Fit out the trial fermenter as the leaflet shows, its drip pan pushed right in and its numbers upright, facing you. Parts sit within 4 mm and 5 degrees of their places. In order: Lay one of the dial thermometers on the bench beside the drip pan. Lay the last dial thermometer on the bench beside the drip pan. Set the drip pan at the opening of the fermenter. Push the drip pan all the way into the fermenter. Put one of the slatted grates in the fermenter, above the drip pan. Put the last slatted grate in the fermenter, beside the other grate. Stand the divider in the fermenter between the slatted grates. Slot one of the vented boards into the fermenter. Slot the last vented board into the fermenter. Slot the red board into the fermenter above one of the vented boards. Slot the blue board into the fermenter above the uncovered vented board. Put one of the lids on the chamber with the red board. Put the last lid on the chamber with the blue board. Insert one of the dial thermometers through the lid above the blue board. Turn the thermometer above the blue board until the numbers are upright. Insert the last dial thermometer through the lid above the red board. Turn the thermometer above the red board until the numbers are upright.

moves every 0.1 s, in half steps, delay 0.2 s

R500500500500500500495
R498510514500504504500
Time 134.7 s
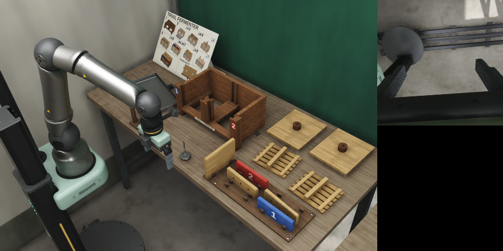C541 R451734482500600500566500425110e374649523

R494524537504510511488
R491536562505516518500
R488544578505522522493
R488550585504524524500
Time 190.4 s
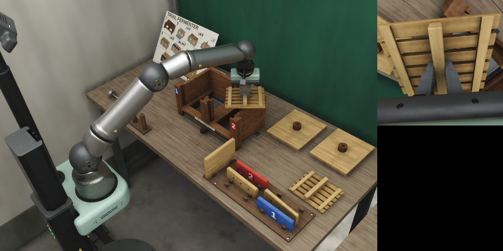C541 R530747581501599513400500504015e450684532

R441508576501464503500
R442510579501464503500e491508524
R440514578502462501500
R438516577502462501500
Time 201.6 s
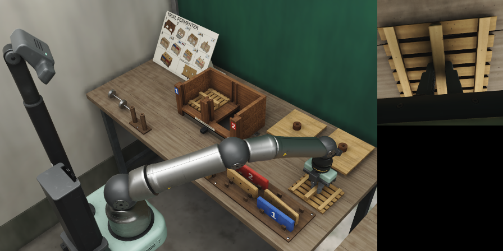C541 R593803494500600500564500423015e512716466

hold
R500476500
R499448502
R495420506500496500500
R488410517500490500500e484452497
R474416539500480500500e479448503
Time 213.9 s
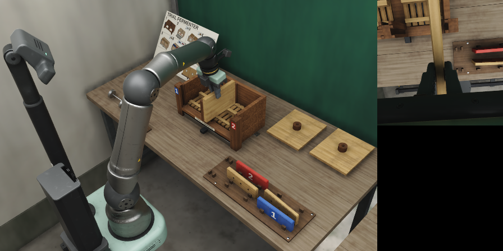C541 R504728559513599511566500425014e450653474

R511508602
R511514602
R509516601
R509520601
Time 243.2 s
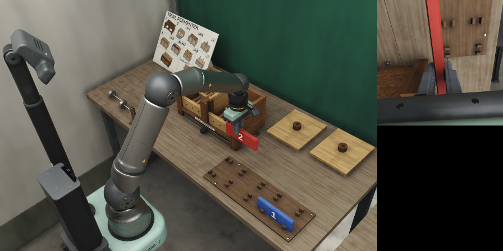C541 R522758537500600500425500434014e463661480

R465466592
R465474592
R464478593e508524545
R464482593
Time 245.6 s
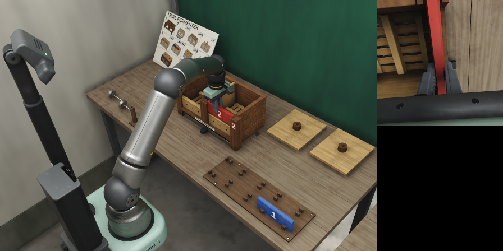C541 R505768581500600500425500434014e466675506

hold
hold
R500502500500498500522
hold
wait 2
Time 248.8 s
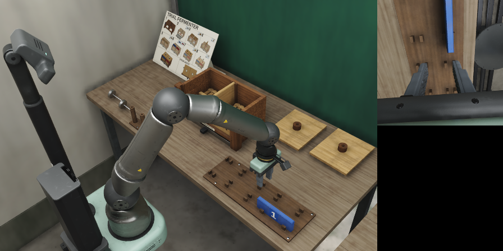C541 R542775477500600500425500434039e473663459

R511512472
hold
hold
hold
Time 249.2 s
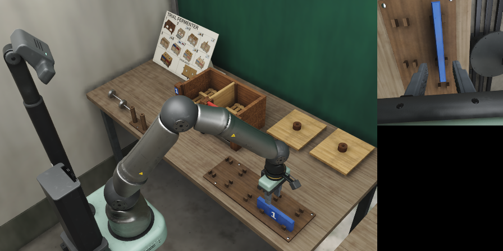C541 R546779468500600500425500434039e476665456

R499528502
R497556503e528520497
R498566504e532524497
R500558500
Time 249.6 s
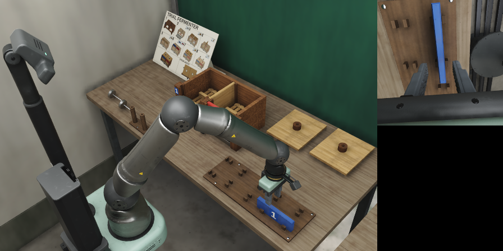C541 R546781468500600500425500434039e477665456

R499542502
R500526500
R498512499
R500504500
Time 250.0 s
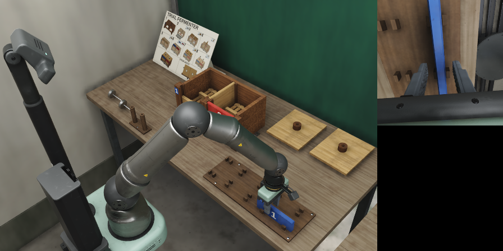C541 R546794468500600500425500434039e484671456

R500500500
R500500500500500500461
hold
hold
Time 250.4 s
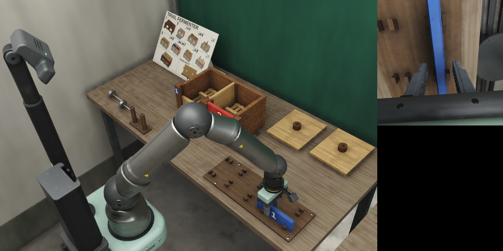C541 R545795468500600500425500434039e484671456

hold
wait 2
R500476500
R500450500
R497424507
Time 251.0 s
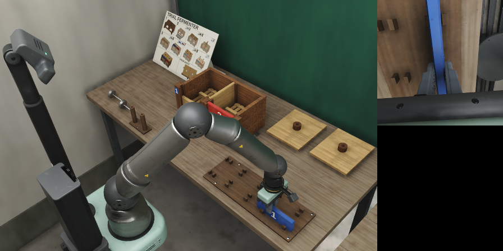C541 R545795468500600500425500434014e483670456

R491414520
R478426549
R464448574
R457464588
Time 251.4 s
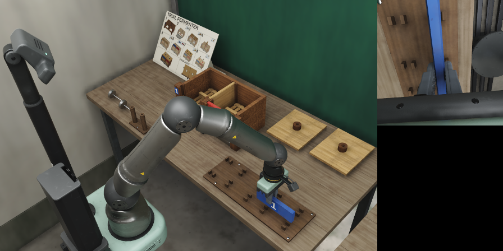C541 R544778471500600500425500434014e473663458

R457468590e467482524
R457470590
R457470590
R456470592
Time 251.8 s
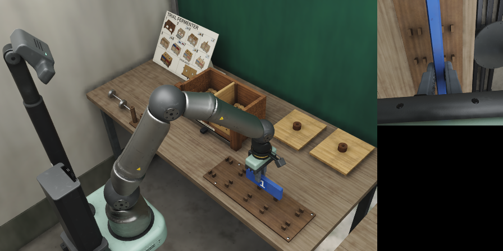C541 R535770490500600500425500434014e465659464

R456470592
R456470592
R456472592
R456474592
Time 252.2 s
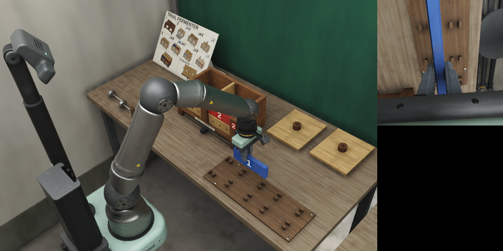C541 R525764511500600500425500434014e459657471

R457474590
R456474592
R456476592e498506528
R455478594e502508529
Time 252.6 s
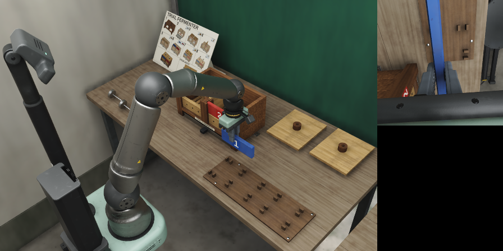C541 R515758531500600500425500434014e457657477

R455480594e501512536
R455482594e500514539
R455482594e502516543
R455482594
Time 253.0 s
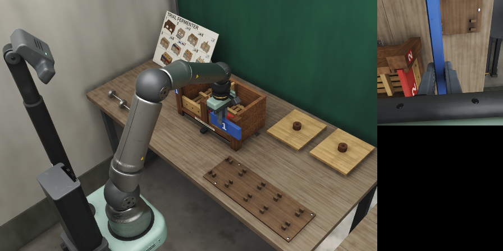C541 R505753551500600500425500434014e457659485

R453486593
R455488594
R455486594
R455486594
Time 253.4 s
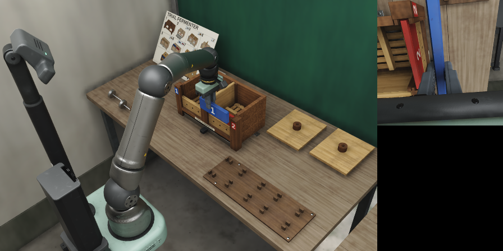C541 R495749572500600500425500434014e457664497

R454488596
R455488594
R455488594
R455490594
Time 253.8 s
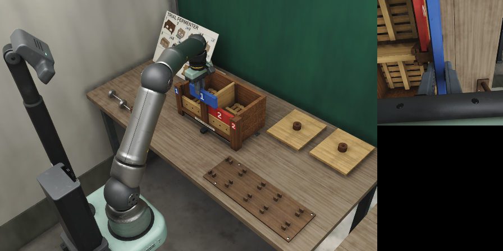C541 R485747593500600500425499434014e456673511

R457498588
R471518559e495552550
R487536529
R498526508
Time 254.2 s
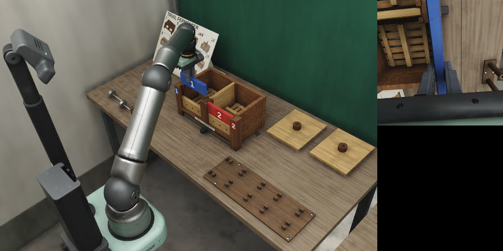C541 R475746612500600499425499433014e453686526

hold
hold
hold
R502512501
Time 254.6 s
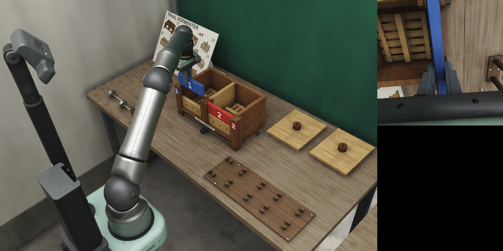C541 R474750614500600500425500434014e454687526

R502522501
R502528501
R500530500
R500542500
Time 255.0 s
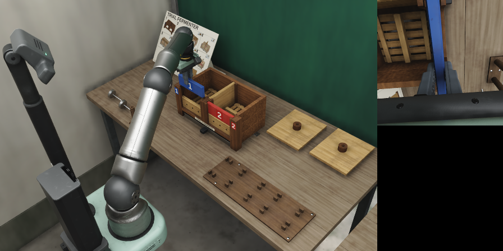C541 R475753615500600500425500434014e454688527

R501552498
R501550498
R500538500
R500528500
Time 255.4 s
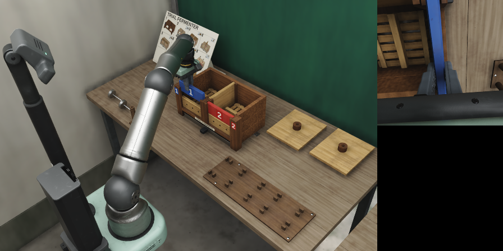C541 R475763614500600500425500434014e455690528

R500520500
R500510500
hold
hold
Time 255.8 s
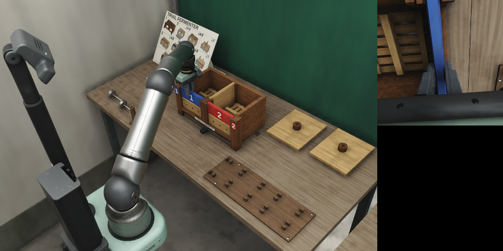C541 R475769614500600500425500434014e455691528

hold
R500502500500500500522
hold
hold
hold
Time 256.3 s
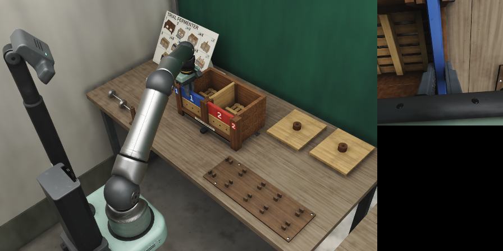C541 R475769614500600500425500434028e455691528

hold
hold
hold
hold
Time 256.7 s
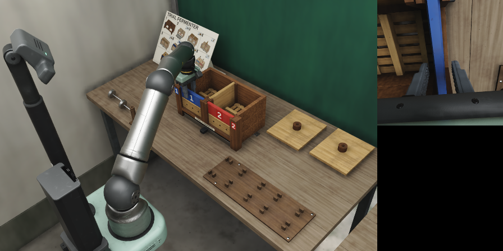C541 R475769614500600500425500434036e455691528

R500470500
R503440499501498498500
R518422495502494496500
R537422491502488495504
R567444482502480490500
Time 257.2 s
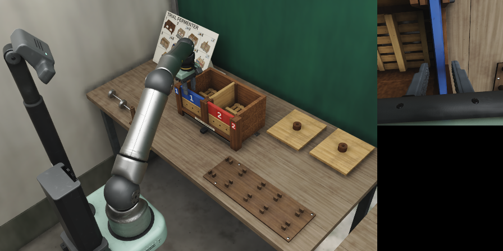C541 R475761614501600501426501433036e454688526

R590470475504472486503e532488473
R603486472505470485500
R604490470505470485503
R600490473503470484500
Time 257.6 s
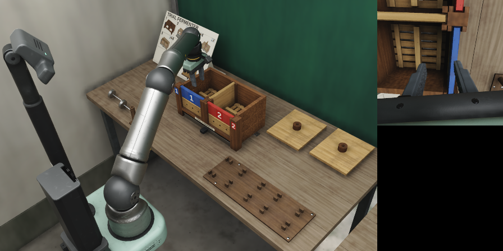C541 R492750610509600504439508421043e460684521

R605494473502468481500
R603498472502468481500
R601500471502470481505
R602504474500470480500
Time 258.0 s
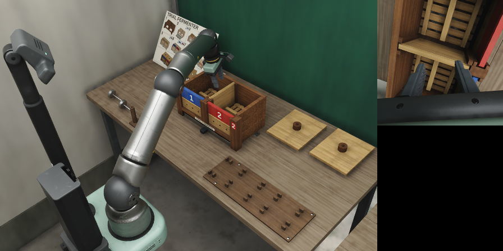C541 R512748605518598509458516411046e465683516

R600510473498470479503
R600516473498472479500
R600518473498472479500e540518479
R599524475496472480500e542524480
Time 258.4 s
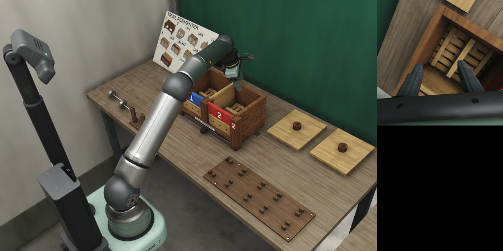C541 R534749598530594515483520404054e472684512

R598528474496472480505e541526483
R596532473495472478500e536526484
R596534473495472478500
R595536475495474478500
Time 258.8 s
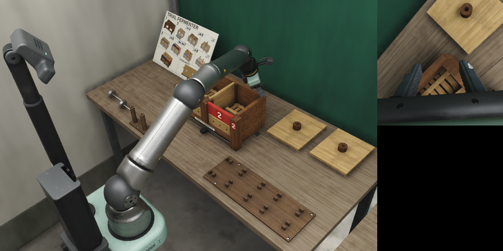C541 R556755593540590520507519402059e481689508

R593538474493474477505
R593536474491474476500
R590540475493476477500
R573554480493482481500
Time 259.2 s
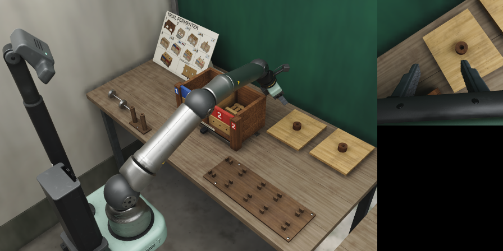C541 R579763586551582525532509406064e491701505

R553566485495488487500
R527566495499492493500
R510554498
R501530498
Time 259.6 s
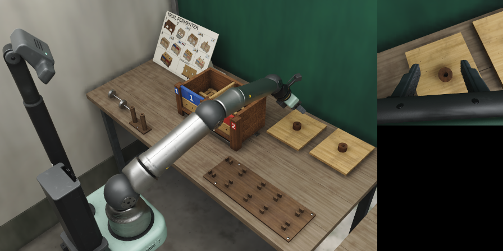C541 R593774582557577528544500410064e496710504

R500510500
hold
hold
R498522499
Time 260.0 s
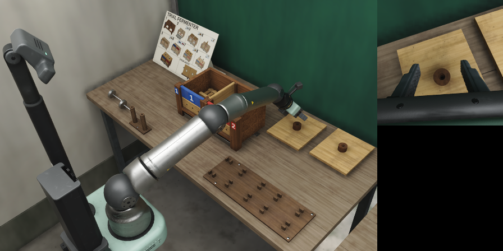C541 R594781582557577529545500411064e498713504

R498544499
R500556500498500499500
R500556500
R499546502
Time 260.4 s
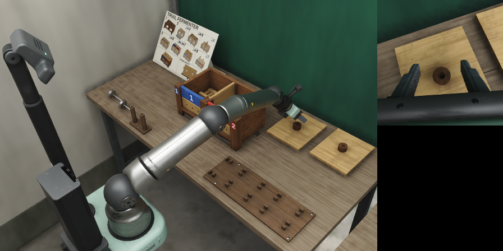C541 R594786582557577529545500411064e498715505

R500538500
R501526498
R500520500
R500510500
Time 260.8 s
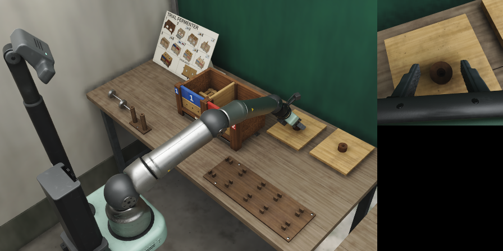C541 R594797582558577529545499411064e498721507

R500502500
hold
R500500500500500500460
R500500500500500500460
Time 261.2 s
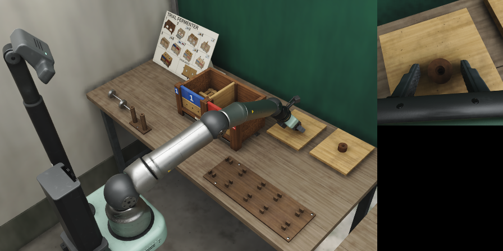C541 R594799582558577529545500411064e498722507

R500500500500500500460
R500500500500500500490
R500500500500500500490
R500500500500500500490
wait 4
R500476500e502488490
R500452500
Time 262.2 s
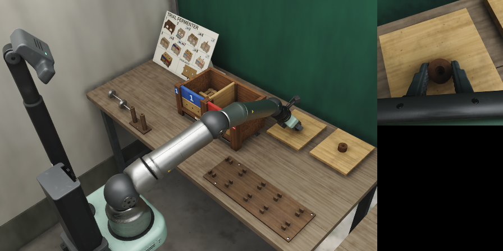C541 R594799582558577529545500411035e498722507

R500422500
R497406501
R500396500
R500396500
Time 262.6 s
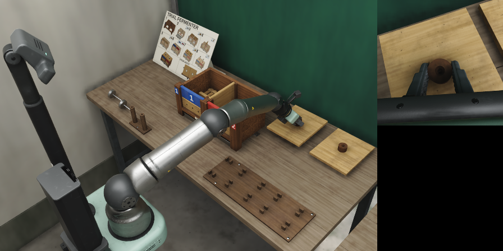C541 R594788582557577529545499411034e498714505

R497398501
R490396502
R472404505
R451416511
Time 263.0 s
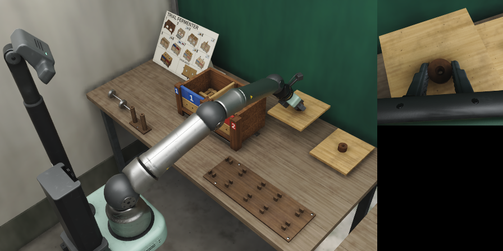C541 R594768582557577529545499411034e496708503

R427438515
R413458517e453424487
R404472518e450430488
R401480519
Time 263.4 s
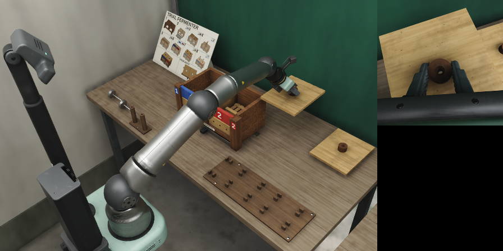C541 R584750584558577529545500411034e489693501

R400488520
R401496519
R401504519
R401510519
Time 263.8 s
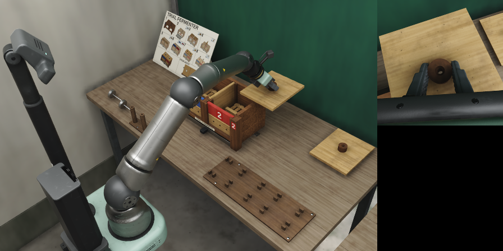C541 R560745589558576529545500411034e473677500

R401514519
R406516519
R423514515
R445510510
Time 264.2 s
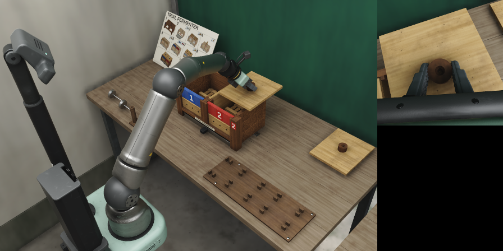C541 R538748593558576529545500411034e461670503

R473504505
R493500501
hold
hold
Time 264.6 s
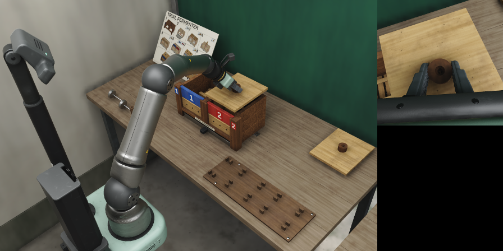C541 R528750595558577529545499411034e458669504

R498510499
R500520500
R500524500
R500522500
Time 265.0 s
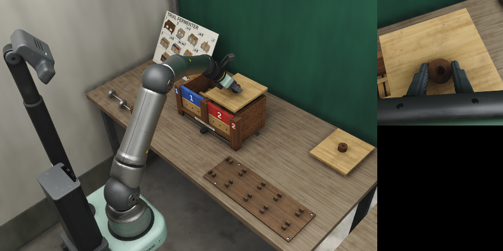C541 R528752595557577529545499411034e458669505

R498520499e507506503
R500516500
R501508498
hold
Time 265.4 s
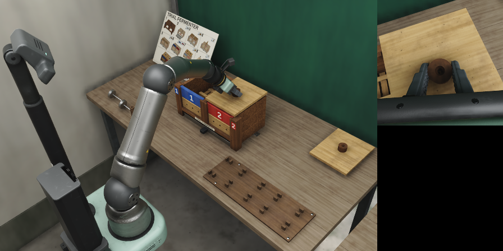C541 R528756595558577529545500411034e459670506

hold
hold
R500502500500500500522
hold
hold
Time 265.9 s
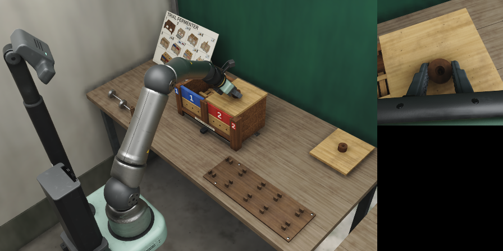C541 R528758595558577529545500411034e459671506

hold
R500500500
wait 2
R500468500
R503438497
R526430486501502498500
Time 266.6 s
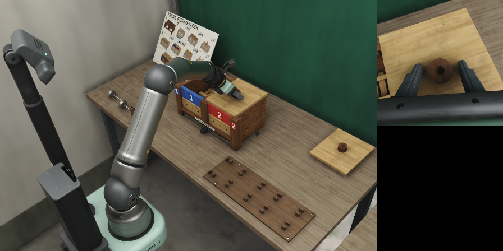C541 R528755595558577529545500411056e459670505

R553444476502504496500
R576482464502504495500
R590516457501506494503
R596538454501506494500
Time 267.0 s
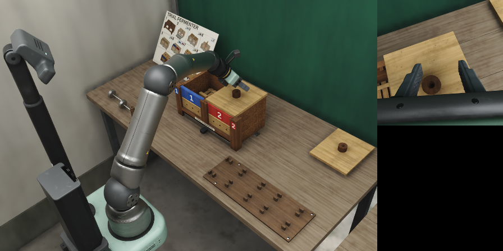C541 R538744590560575528543500410056e461668500

R595538455503506493500
R594536453503506493500
R595536455502506492500e541530501
R596536454502506492500e544534500
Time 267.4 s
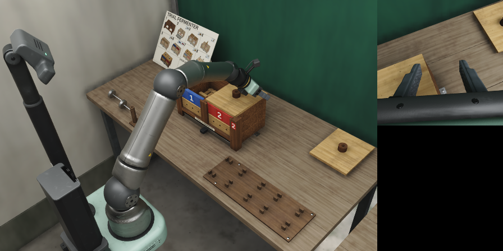C541 R559752580565571526539499408059e469673501

R593536455503506493503e543536502
R593536455503506493500e542540504
R594536453504506491500e545544503
R593536455504506491500
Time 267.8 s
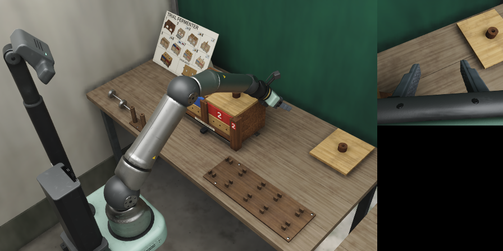C541 R580760570570567524534498406062e479682501

R593536455503506493500
R595536455502506492500
R596536454502506492500
R593534455503504493500
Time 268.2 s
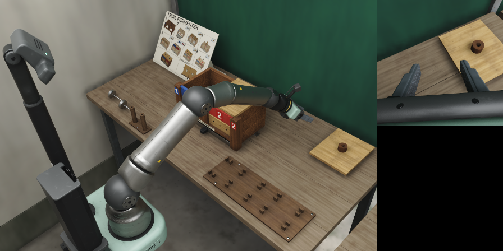C541 R601768560575562522530498405062e490694500

R593534455504506491503
R592536456504506491500
R591536460503504493500
R576528464503504493500
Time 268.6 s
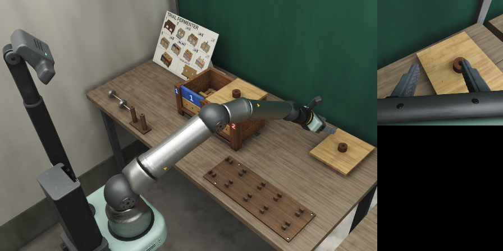C541 R619775551579558521526499403065e498706497

R552518473
R525508489
R509502495501502498500
hold
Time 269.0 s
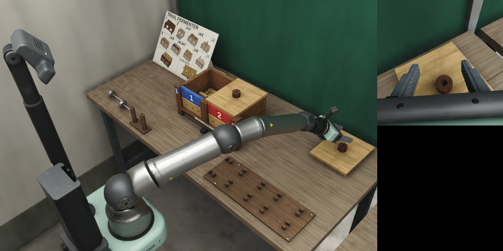C541 R634781544581555520524500403065e508727492

hold
R500520500
R499542502
R501556503
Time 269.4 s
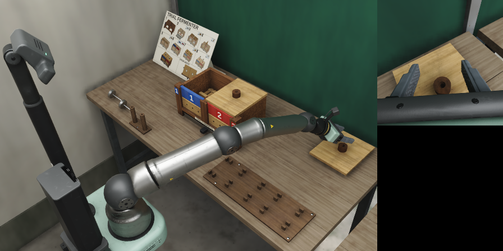C541 R634782544582554519523500403065e508728492

R500554500
R500548500
R500536500
R500528500
